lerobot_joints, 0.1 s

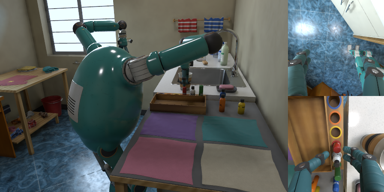R joints 117 59 -86 111 107 -82 31, 428 -106 118, 0 0 -100, 73 69 0, 34, tips 0 -26 145, 12 25 146, -12 25 147. L joints 64 126 -40 115 -59 89 -73, 319 455 206, 0 0 -100, 0 -100 0, 126, tips 0 75 145, 12 -74 147, -12 -74 147. Torso joints 451. Base. Camera -469 -1082 524, 49 80 -35, 84 -54 -4
{"right_j1.pos": 116.5, "right_j2.pos": 59.3, "right_j3.pos": -85.8, "right_j4.pos": 111.2, "right_j5.pos": 106.7, "right_j6.pos": -81.6, "right_j7.pos": 31.4, "right_grip.pos": 27, "right_thumb_x.pos": 0.0, "right_thumb_y.pos": -26.1, "right_thumb_z.pos": 145.3, "right_index_x.pos": 11.5, "right_index_y.pos": 25.1, "right_index_z.pos": 146.4, "right_middle_x.pos": -11.5, "right_middle_y.pos": 25.2, "right_middle_z.pos": 146.7, "left_j1.pos": 63.7, "left_j2.pos": 126.2, "left_j3.pos": -39.8, "left_j4.pos": 115.2, "left_j5.pos": -58.6, "left_j6.pos": 88.6, "left_j7.pos": -72.7, "left_grip.pos": 100, "left_thumb_x.pos": 0.0, "left_thumb_y.pos": 75.1, "left_thumb_z.pos": 145.4, "left_index_x.pos": 11.5, "left_index_y.pos": -74.1, "left_index_z.pos": 146.5, "left_middle_x.pos": -11.5, "left_middle_y.pos": -74.1, "left_middle_z.pos": 146.5, "t1.pos": 450.8, "forward.pos": 0.0, "left.pos": 0.0, "turn_left.pos": 0.0}

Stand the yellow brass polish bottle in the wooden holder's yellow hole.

{"right_j1.pos": 118.4, "right_j2.pos": 59.6, "right_j3.pos": -86.5, "right_j4.pos": 110.8, "right_j5.pos": 108.3, "right_j6.pos": -81.9, "right_j7.pos": 30.8, "right_grip.pos": 27, "right_thumb_x.pos": 0.0, "right_thumb_y.pos": -26.1, "right_thumb_z.pos": 145.3, "right_index_x.pos": 11.5, "right_index_y.pos": 25.6, "right_index_z.pos": 146.3, "right_middle_x.pos": -11.5, "right_middle_y.pos": 25.3, "right_middle_z.pos": 146.7, "left_j1.pos": 63.7, "left_j2.pos": 126.2, "left_j3.pos": -39.8, "left_j4.pos": 115.2, "left_j5.pos": -58.6, "left_j6.pos": 88.7, "left_j7.pos": -72.6, "left_grip.pos": 100, "left_thumb_x.pos": 0.0, "left_thumb_y.pos": 75.1, "left_thumb_z.pos": 145.4, "left_index_x.pos": 11.5, "left_index_y.pos": -74.1, "left_index_z.pos": 146.5, "left_middle_x.pos": -11.5, "left_middle_y.pos": -74.1, "left_middle_z.pos": 146.5, "t1.pos": 450.6, "forward.pos": 0.0, "left.pos": 0.0, "turn_left.pos": 0.0}
